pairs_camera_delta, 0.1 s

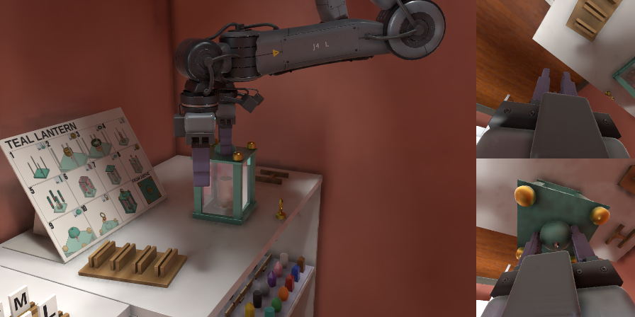R -35 -30 1227, 0 95 30, -10 -30 95, 56. L -66 33 833, 0 95 30, -6 -30 95, 24. Base. Camera 522, 0 -96 -30

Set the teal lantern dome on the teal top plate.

R: position x=+0 y=+1 z=+1 rotation rx=+0.0 ry=-0.1 rz=+0.0 grip=+16 | L: position x=+0 y=+0 z=+0 | base forward=+0 left=+0 turn_left=+0.0
